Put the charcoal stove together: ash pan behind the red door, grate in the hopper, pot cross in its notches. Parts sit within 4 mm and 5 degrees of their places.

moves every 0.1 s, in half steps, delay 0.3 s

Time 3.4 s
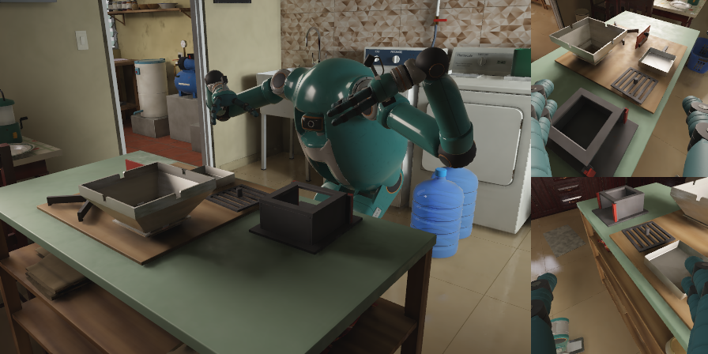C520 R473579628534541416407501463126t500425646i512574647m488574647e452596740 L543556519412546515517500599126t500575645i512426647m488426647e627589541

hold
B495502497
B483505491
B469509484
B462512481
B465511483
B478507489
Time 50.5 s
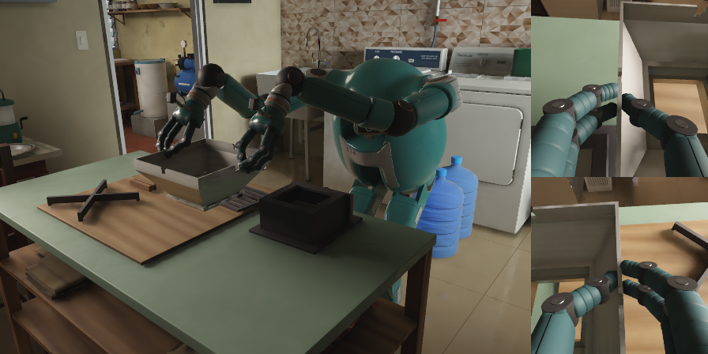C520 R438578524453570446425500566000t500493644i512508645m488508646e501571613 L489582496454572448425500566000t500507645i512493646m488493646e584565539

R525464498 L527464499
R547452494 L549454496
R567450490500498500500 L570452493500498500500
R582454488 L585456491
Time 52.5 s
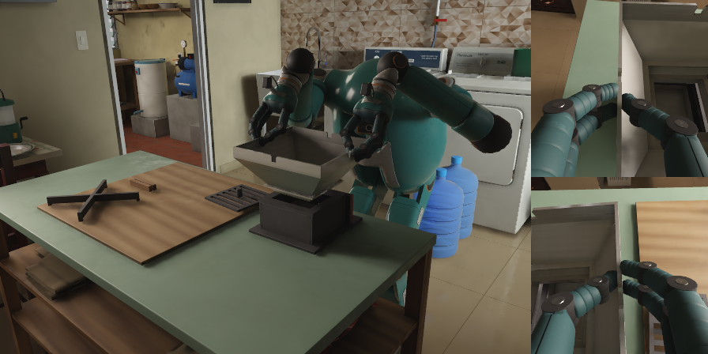C520 R497570515455570445422499563000t500493644i512507645m488508646e526580602 L549574489455571446423499564000t500507645i512493646m488493646e637573521

R499496502 L499498502
R497496503 L500498500500500500500
hold
R499496502
hold
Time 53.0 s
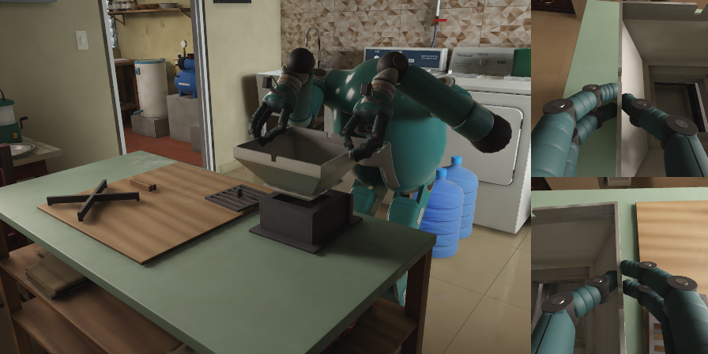C520 R497569515455570445422499563000t500493644i512507645m488508646e526580602 L549574489455572446423499563000t500508645i512493646m488493646e637573521

hold
R499504502498500499500 L502500501
R501510502497502497500 L502504501499500498500
R501514502497502497500 L502506501497500497500
R499514502 L500506500
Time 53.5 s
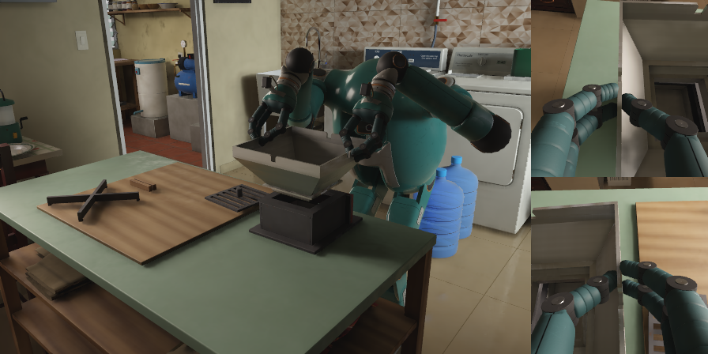C520 R496569515455570445422500563000t500493645i512507645m488508646e526580602 L548574489455572446423499563000t500508645i512493646m488493646e637573521

R499516502498500499500 L502512501498500499500
R501518502 L502518501e506516502
R501520502 L502520501e501520502
R499516502 L501518502e506512502
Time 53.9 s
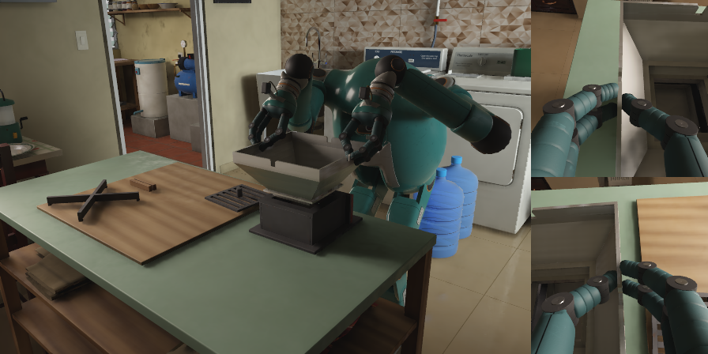C520 R496573515455569444423502563000t500493645i512507645m488508646e527583603 L548576489456571445423501563000t500508645i512493646m488493646e637573521

R499508502 L501508502e504506501
Li500524486e502502501
R501498502
hold
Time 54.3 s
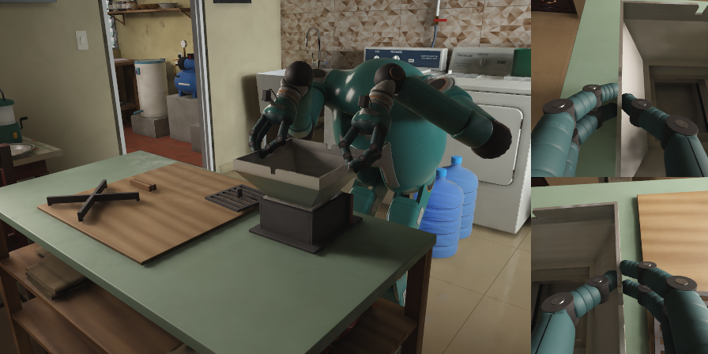C520 R496577515455569443423502563000t500493645i512507645m488508646e527587604 L548580489456571445423502563000t500508645i512493646m488493646e638576522

R501500502t500521488i500483491m500482491 L502500501t500479488i500518490m500519490
Rt500507497i500494498m500494498 Lt500492496i500507497m500507497
R500498500t500499500i500501500m500501500 L502498501t500501500i500499500m500499500
R500498500t500498500i500502500m500502500 Lt500502500i500498500m500498500
R500496500t500498500i500503500m500503500 L500496500t500502500i500497500m500497500
R500484500t500497500i500504500m500504500 L500488500t500503500i500496500m500496500
R500468500t500487500i500512501m500512500 L500476500t500511500i500490500m500489500
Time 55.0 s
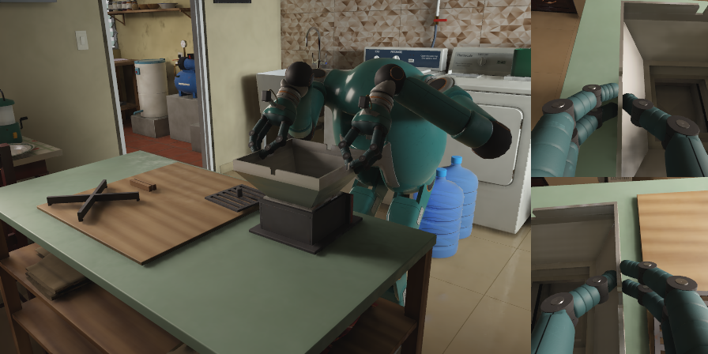C520 R496577515455569443423502563000t500491645i512508646m488509647e527587604 L549581489456571445423502563000t500509645i512492646m488493647e638577522

R500450500t500479500i500520501m500519500e490460491 L499464502t500510500
R500436500m500517500 L499454502t500507500i500493500m500492500
R500434500i500511500 L498452499
R502440501m500505500 L498458499498502499500
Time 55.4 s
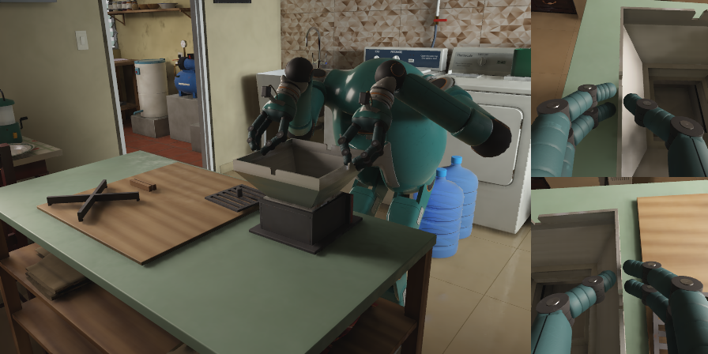C520 R496574515455569443423502563011t500486645i512514646m488514647e527585603 L549578489456571445423502563010t500515645i512487646m488487647e637575521

R500454500i500502500 L496468499
R500468500t500499500 L496476499
R500484500i500501500
hold
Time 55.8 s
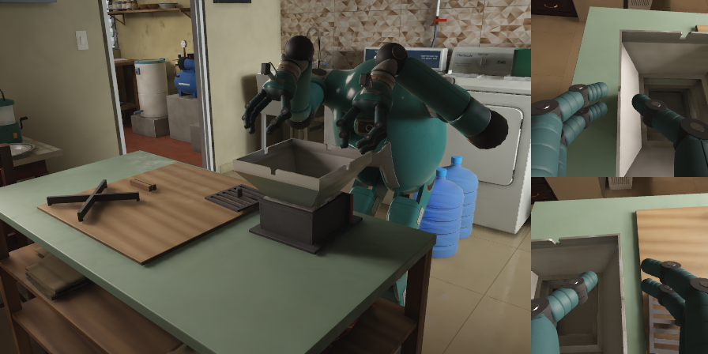C520 R497561515455569443423502563045t500468645i512530647m488530647e526573601 L548569489456571445423502564024t500521645i512480646m488480647e634570521

L500500500
hold
hold
hold
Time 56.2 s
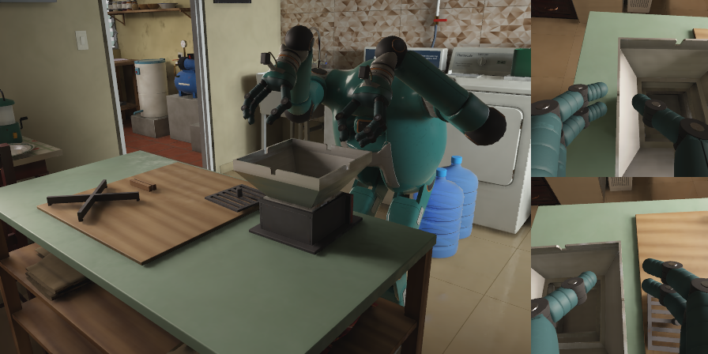C520 R497556516455569443423502563047t500467645i512531647m488531647e526569601 L548565488456571445423502564024t500522645i512480646m488479647e633568521

hold
R501502498
hold
R498500499
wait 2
B502499504
B508498516
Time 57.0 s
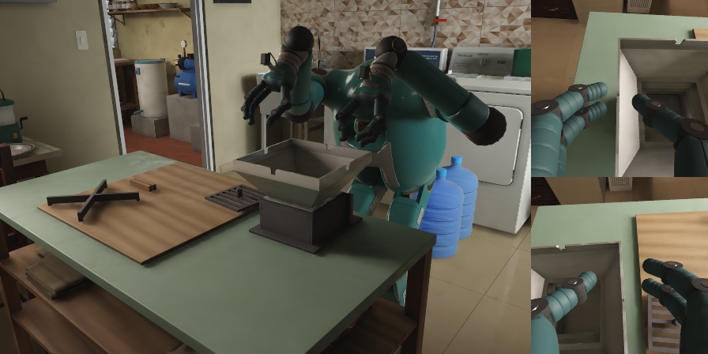C520 R496556515455569443423502563047t500467645i512531647m488531647e526569601 L548565488456571445423502564024t500522645i512480646m488479647e633568521

B517498533
B525497549
L499504496500500500500 B530497559
R501502498 B533496564
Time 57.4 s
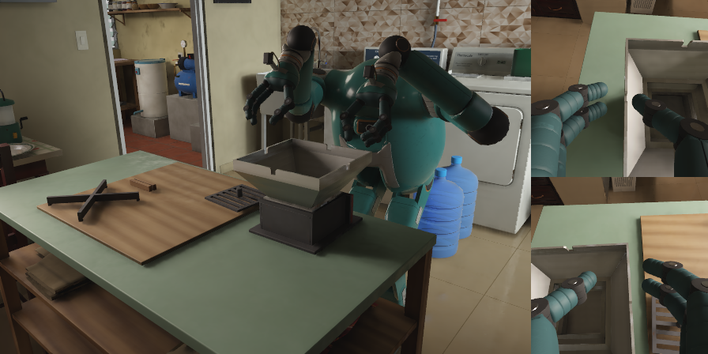C520 R499555511457569442421502561047t500467645i512531647m488531647e525569598 L552565486458571443421502562024t500522645i512480646m488480647e635568520

B533496565
B530497560
B524497549
L502498501 B517498534
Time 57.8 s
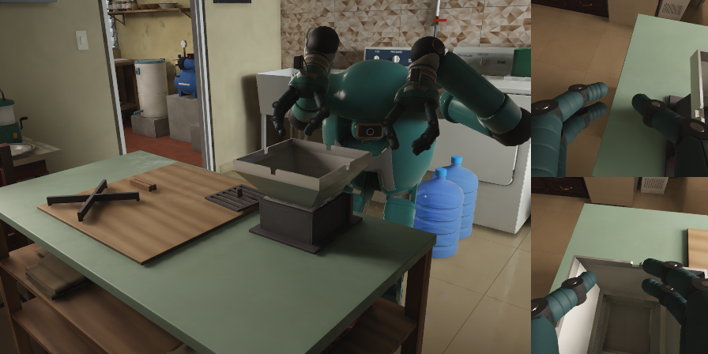C520 R515556487467569436412502548047t500467645i512531647m488531647e528569577 L571565471467571437413502548024t500522645i512480646m488479647e649568518

B508499518
hold
hold
hold
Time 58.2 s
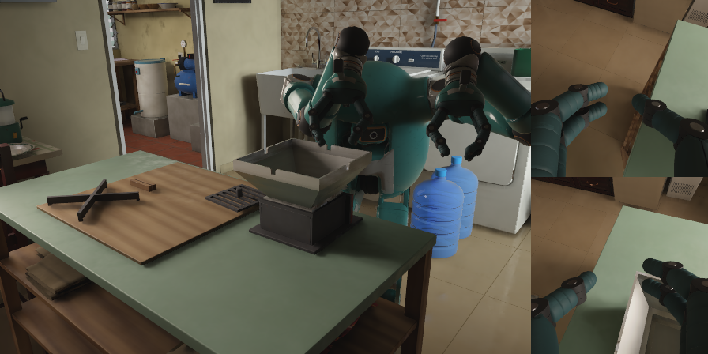C520 R535556467477569432406502534047t500467645i512531647m488531647e533569558 L592565459477571433406502534024t500522645i512480646m488479647e661568519

hold
hold
hold
R498496499
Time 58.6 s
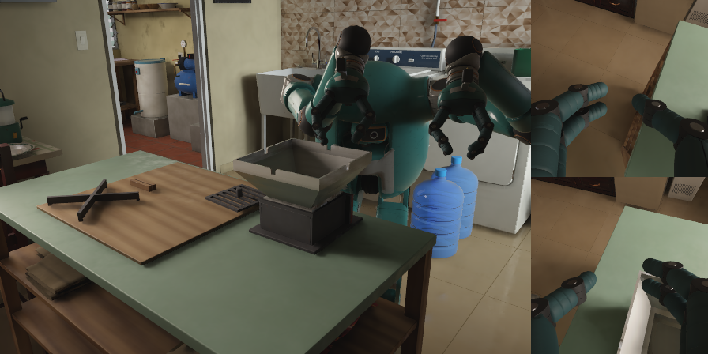C520 R536556467478569431406502533047t500467645i512531647m488531647e534569557 L593565459478571433406502534024t500522645i512480646m488479647e662568519

R494482490502496501500
R487464478503492503500
R469444475505488505500
R451432483506484508500
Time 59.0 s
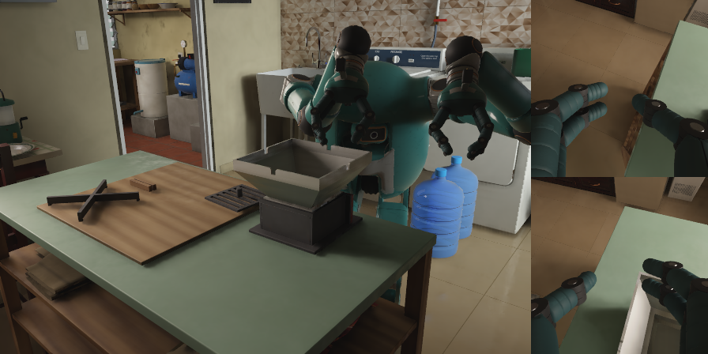C520 R536555466478569431405502532047t500467645i512531647m488531647e534569557 L593565459478571433406502534024t500522645i512480646m488479647e662568519

R433440510508478508500
R422458538508474510500
R421482558510472511500
R427498568512470511500
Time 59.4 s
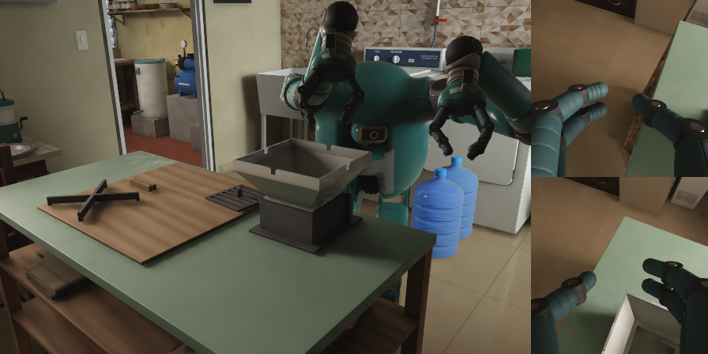C520 R527543462482572433403496522047t500467645i512531647m488531647e530553557 L593565459478571433406502534024t500522645i512480646m488479647e662568519

R445508562512474511500
R460512550510480509500
R466512543508482508500e439520513
R463516548508480508500e391512529
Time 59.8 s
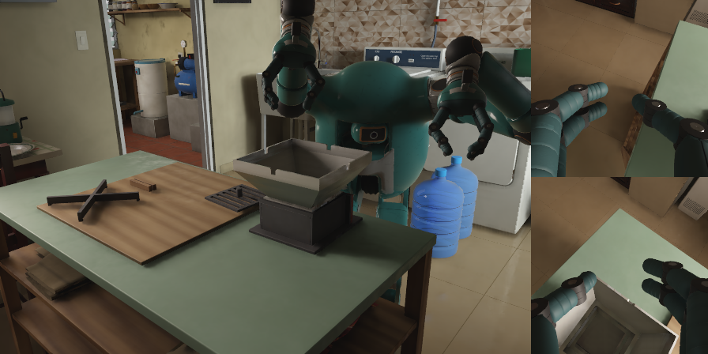C520 R511539475489575435401487501047t500467645i512531647m488531647e518555557 L593565459478571433406502534024t500522645i512480646m488479647e662568519

R458524557510476509500e371504545
R457530563512472509500e384500550
R460532566513470512500e401504555
R461536568513470512500e410508559
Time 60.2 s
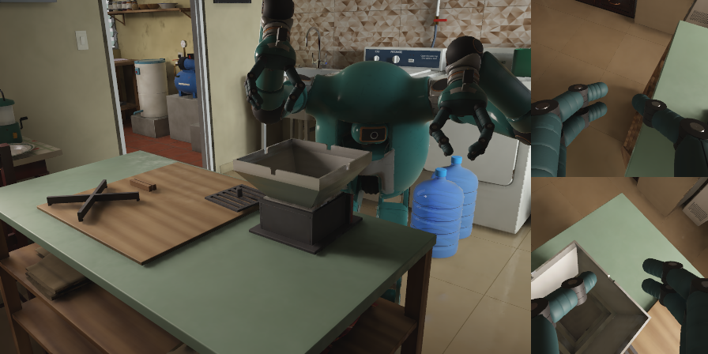C520 R504542484493578438403480487047t500467645i512531647m488531647e502560560 L593565459478571433406502534024t500522645i512480646m488479647e662568519

R461540568513470512500e420510560
R462540567513468512500e428506564
R464542565513468512500e430498571
R468544566513468512500e432492579
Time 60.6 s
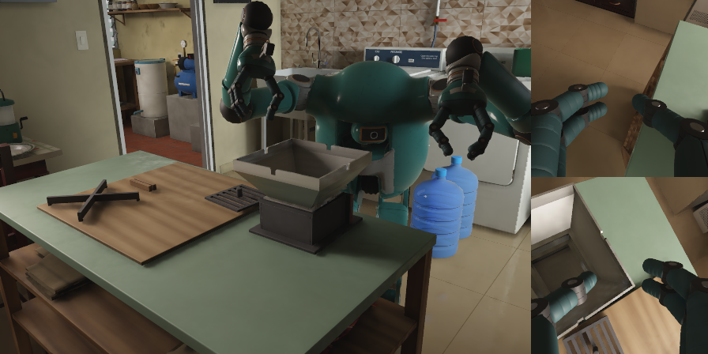C520 R494550501498583445412473462047t500467645i512531647m488531647e479562572 L593565459478571433406502534024t500522645i512480646m488479647e662568519

R470550567513470512500e437488585
R472554569513470512500e444482589
R474558568513468512500e451480593
R476562568513468512500e461490585
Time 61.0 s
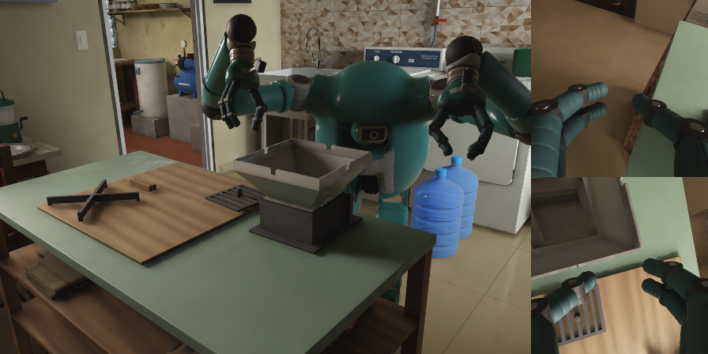C520 R487560516501588453427469439047t500467645i512531647m488531647e463562588 L593565459478571433406502534024t500522645i512480646m488479647e662568519

R480570569513470512500e470508577
R484576568512472511500
R490580563512474509500
R496580557510476509500
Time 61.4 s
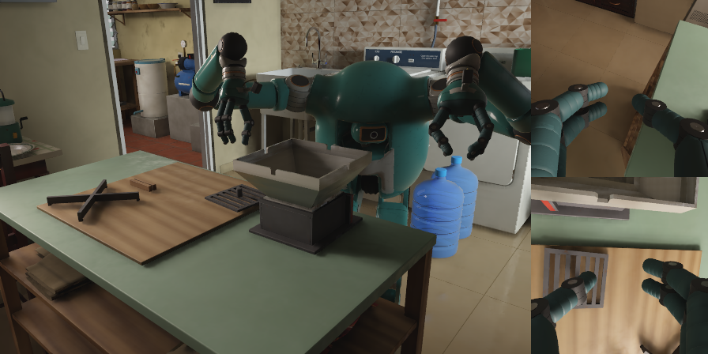C520 R481574531502593463447469421047t500467645i512531647m488531647e452559608 L593565459478571433406502534024t500522645i512480646m488479647e662568519

R501580550508480508500
R504570538507486506500
R506552524505490503500
R505532514
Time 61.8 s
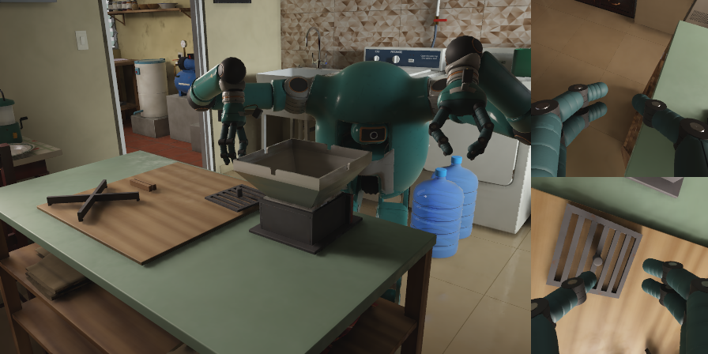C520 R479590543501595470464472411047t500467645i512531647m488531647e447562623 L593565459478571433406502534024t500522645i512480646m488479647e662568519

R503514505502498501500
hold
R500500500500500500500
hold
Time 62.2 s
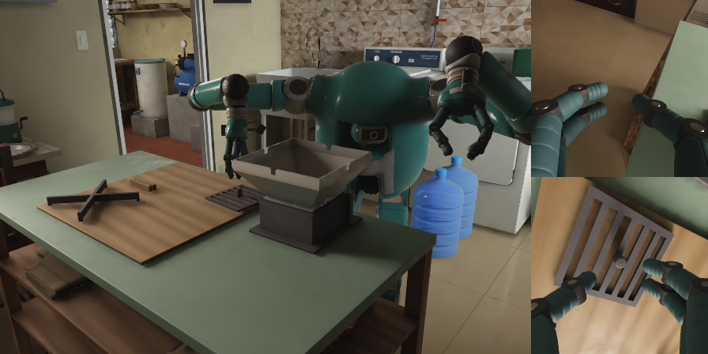C520 R480603550500596473472474407047t500467645i512531647m488531647e446563630 L593565459478571433406502534024t500522645i512480646m488479647e662568519

hold
R501518496t500505500i500495500m500495500
R503534490
R501538490t500505500i500495500m500495500
R501536490t500505500i500495500m500495500
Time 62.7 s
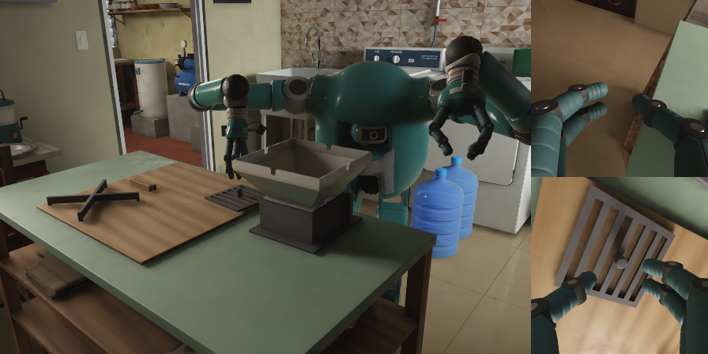C520 R480603550500596473472474407047t500468645i512531647m488531647e446564630 L593565459478571433406502534024t500522645i512480646m488479647e662568519

R500530492t500505500i500495500m500495500
R501522496t500505500i500495500m500495500
R501512498t500505500i500495500m500495500
Rt500505500i500495500m500495500
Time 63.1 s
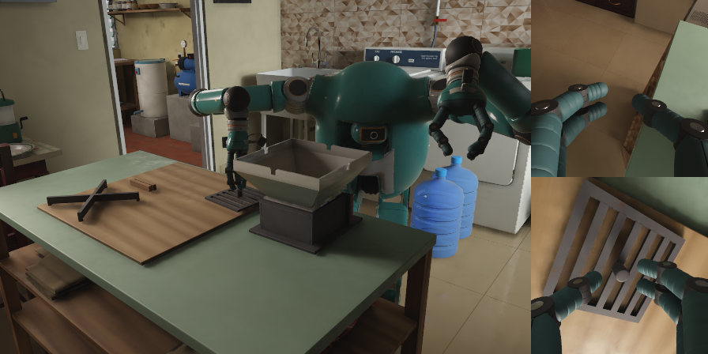C520 R481611548500596474472475407034t500474645i512525647m488524647e447568629 L593565459478571433406502534024t500522645i512480646m488479647e662568519

Rt500505500i500495500m500495500
Rt500505500i500495500m500495500
Rt500505500i500495500m500495500
Rt500505500i500495500m500495500
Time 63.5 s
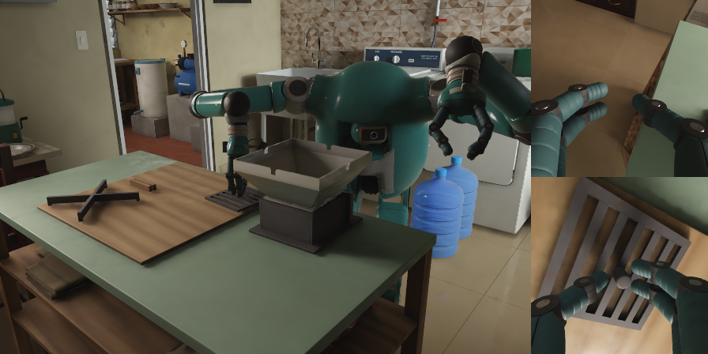C520 R481613547500596474472475407022t500480645i512519647m488519647e447569628 L593565459478571433406502534024t500522645i512480646m488479647e662568519

Rt500505500i500495500m500495500
Rt500505500i500495500m500498500
Rt500499500i500495500m500500499
Ri500494500
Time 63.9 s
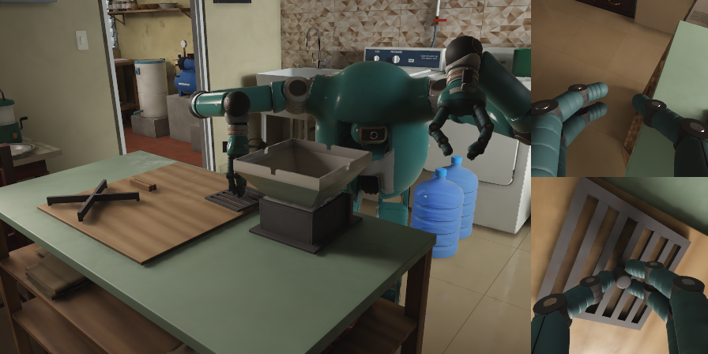C520 R481613547500596474472475407011t500486645i512513647m488514647e447569628 L593565459478571433406502534024t500522645i512480646m488479647e662568519

Rt500512495i500491496m500489496
Rt500523489i500486492m500482493
Rt500524487i500485491m500481492
Rt500522488i500487493
Rm500481492
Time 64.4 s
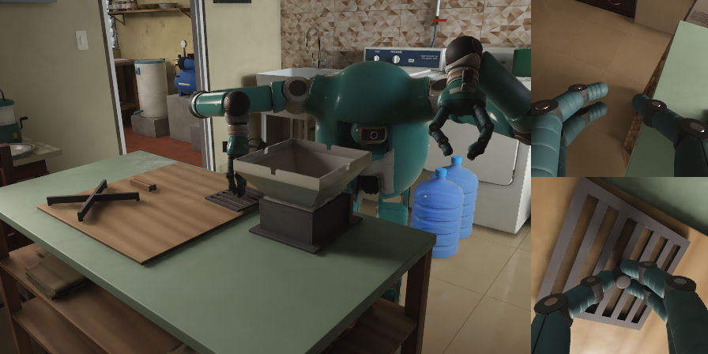C520 R481613547500596473472474407009t500486646i512509648m488514646e447569628 L593565459478571433406502534024t500522645i512480646m488479647e662568519

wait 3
Rt500522488i500486493m500480491
Rt500523488m500479491
R500496500t500523487i500485493
Rt500524487m500478490
Rt500524486m500477489
Rt500526484i500486492m500476488
R502494501t500528482i500484491m500473486
R503474505500504500500
R504450507500506500500t500528482
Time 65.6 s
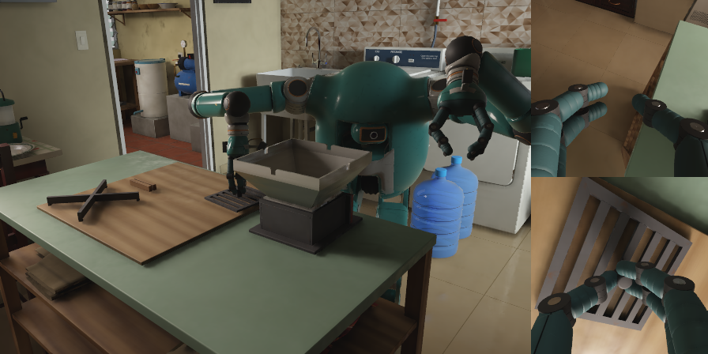C520 R480614547500596474472475407002t500490645i512505645m488512647e447569628 L593565459478571433406502534024t500522645i512480646m488479647e662568519

R507424512499512502500i500487493
R512404518502518501500
R514392518502524501500
R516392517500526500500i500489494m500472485e507452473
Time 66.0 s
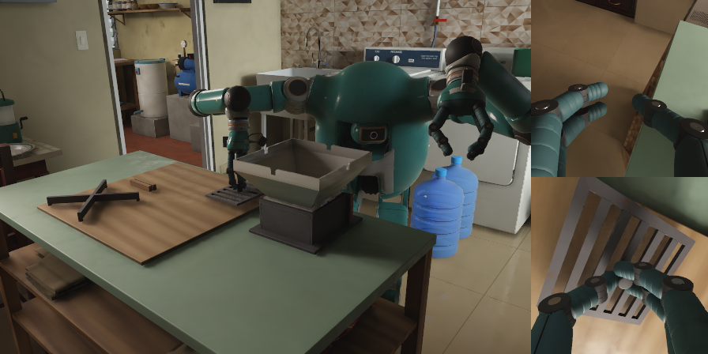C520 R481608548499596474470475408000t500491644i512502643m488512647e447567628 L593565459478571433406502534024t500522645i512480646m488479647e662568519

R519392513500528500500e509440473 Le500498500
R522392512502530501500e516430469
R525392507502532501500e519424466
R529394501500532500500e527422461
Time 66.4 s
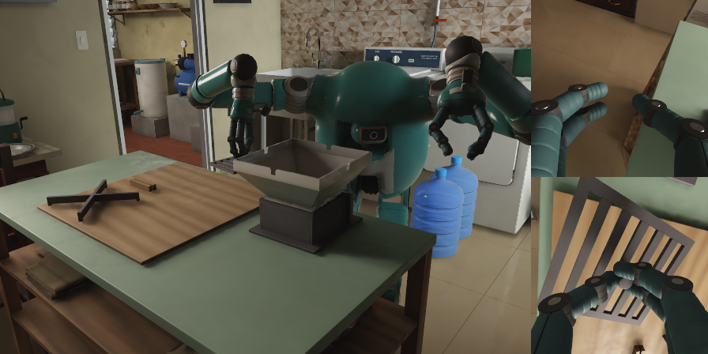C520 R483589551495597475457475413000t500491644i512502643m488512647e448558623 L593565459478571433406502534024t500522645i512480646m488479647e662568519

R534394496500532500500e531424459
R540394490499532502500e540416457
R544400483499534502500i500490495m500471484e551406464
R550406474499534502500e559402470
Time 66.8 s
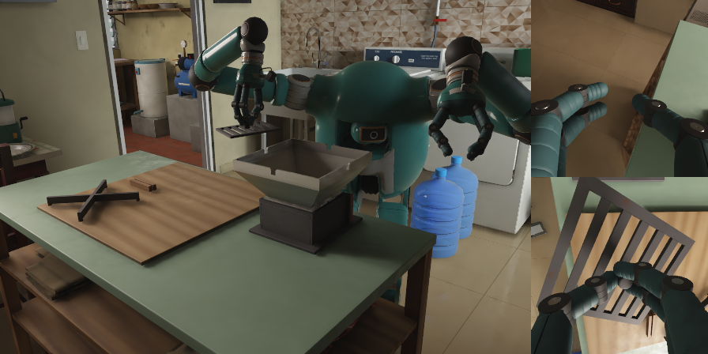C520 R488566554490597477438476425000t500491644i512502643m488512647e452542616 L593565459478571433406502534024t500522645i512480646m488479647e662568519

R556418461499534502500e571406465
R563428448499534502500e581416457
R567452435498534499500e586434448
R568474423498534499500e589458436
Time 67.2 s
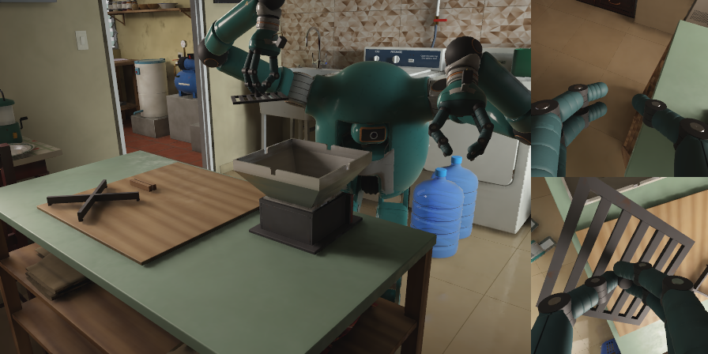C520 R497545551484597482421476444000t500491644i512502643m488512646e463523607 L593565459478571433406502534024t500522645i512480646m488479647e662568519

R561504417499534502500e585484429
R553530415499532502500e576502429
R543548416498530499500i500491496e564516436
R531562421498530499500e555528440
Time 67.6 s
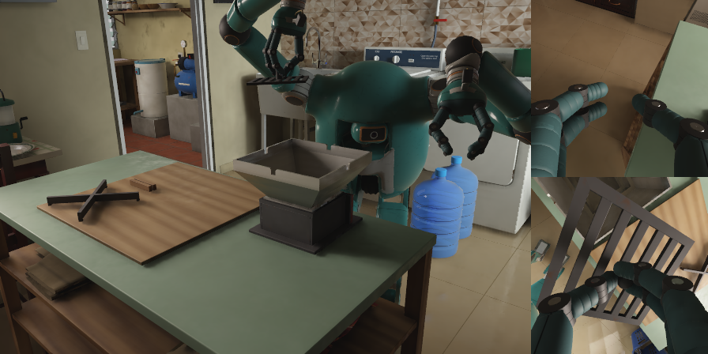C520 R510532538480597487409477466000t500491644i512502644m488512646e482508595 L593565459478571433406502534024t500522645i512480646m488479647e662568519

R521574429500530500500e545536446
R513580433500528500500e540542450
R504586439499524502500e530548456
R498590446499522502500e524548463
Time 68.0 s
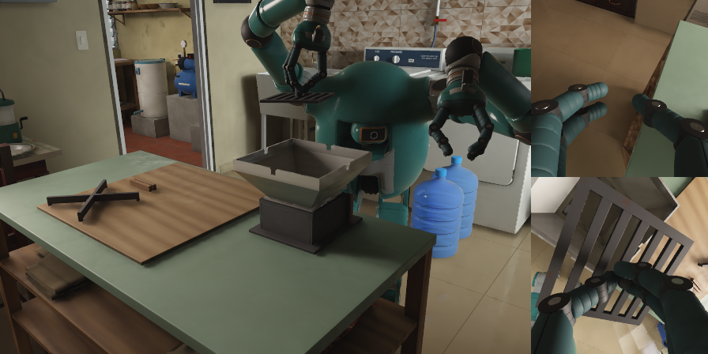C520 R522542518477597493403476493000t500491644i512503644m488512646e497511580 L593565459478571433406502534024t500522645i512480646m488479647e662568519

R494588461498516499500e505544472
R495584478498510499500i500491496m500470483e492538481
R496564491
R499544498500502500500
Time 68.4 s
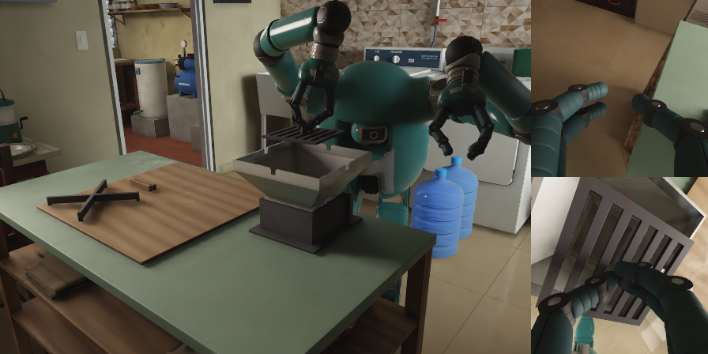C520 R523562504475597498404476512000t500491644i512503644m488512647e505521570 L593565459478571433406502534024t500522645i512480646m488479647e662568519

R500520500
R502504501
hold
hold
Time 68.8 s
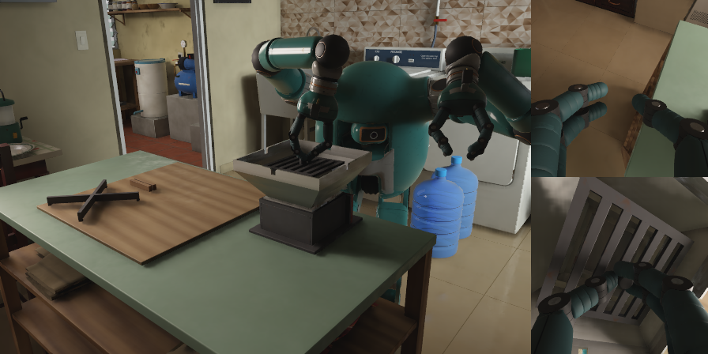C520 R522577501476597499404476517000t500491644i512503644m488512646e503529567 L593565459478571433406502534024t500522645i512480646m488479647e662568519

R500510500502498501500
R501524498504498501500i500492496m500470482
R502528499506498502500
R502524499
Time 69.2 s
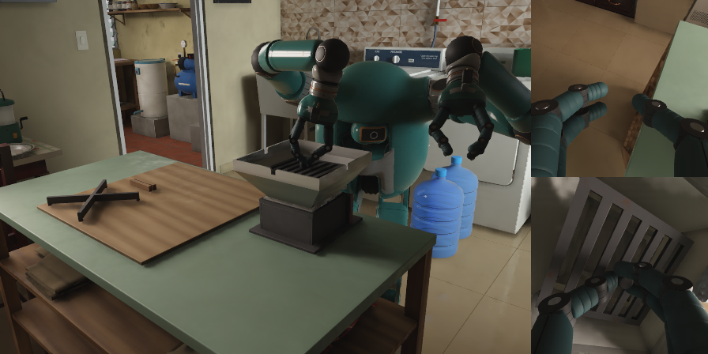C520 R523578501476597499404476517000t500491644i512503644m488512646e503529567 L593565459478571433406502534024t500522645i512480646m488479647e662568519

R500520500502498501500
R500516500
R500514500t500528482i500493497m500469482
R502512501
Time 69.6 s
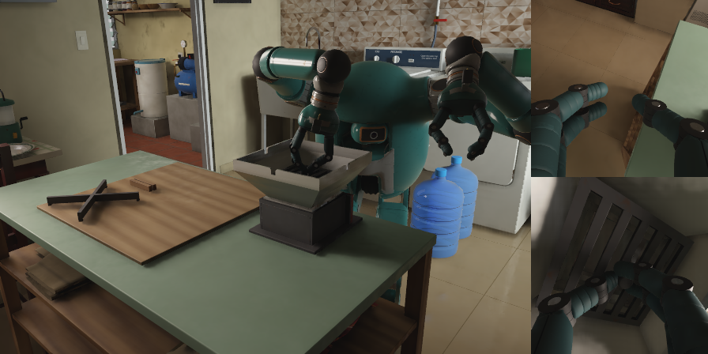C520 R523583500475597502404475515000t500491644i512503644m488512646e503532565 L593565459478571433406502534024t500522645i512480646m488479647e662568519

R501506502
hold
hold
hold
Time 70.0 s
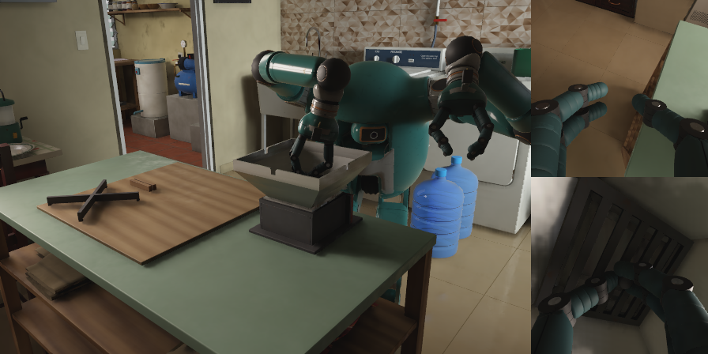C520 R523588500475597502404475514000t500491644i512503644m488512646e503534565 L593565459478571433406502534024t500522645i512480646m488479647e662568519

hold
hold
R500498500
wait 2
R500500500t500515492i500497499m500483492
Rt500499500i500499500m500499500
Rt500499500i500501500m500501500
Rt500498500i500503500m500502500
Rt500497500i500504500m500503500
Rt500492500i500513501m500507499
Rt500483501i500525502m500516499
Rt500477501i500533501m500526498
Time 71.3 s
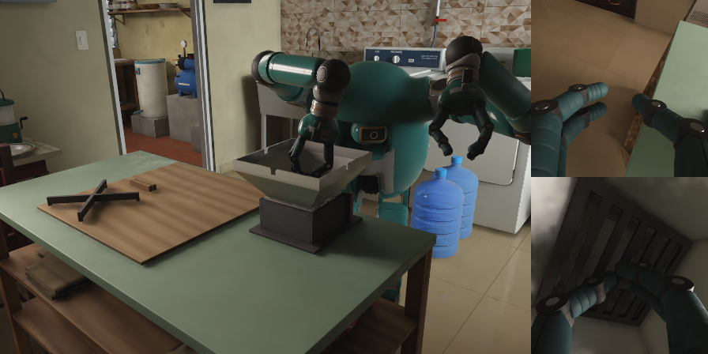C520 R523588500475597502404475514004t500489645i512503644m488515647e502535565 L593565459478571433406502534024t500522645i512480646m488479647e662568519

R502490501t500479500i500530500m500519499
R509472498t500480500i500515500m500510500
R515448498t500490500i500505501m500502501
R521422497t500498500e538464504
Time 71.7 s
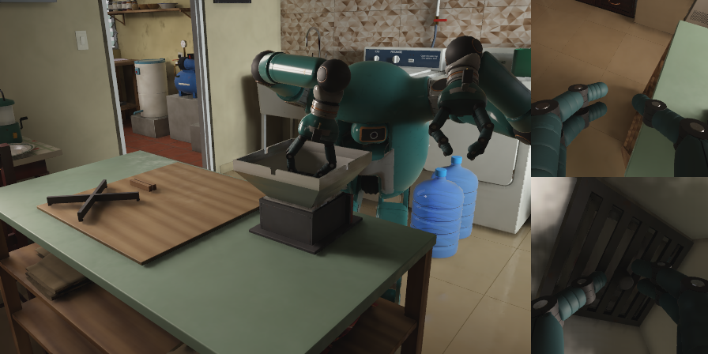C520 R523588500475597502404475514028t500478645i512520646m488526647e502534565 L593565459478571433406502534024t500522645i512480646m488479647e662568519

R506414502498502501500m500499500e528458511
R465424514491504502500i500499500m500499500
R425446526489508501500
R403468531487508501500
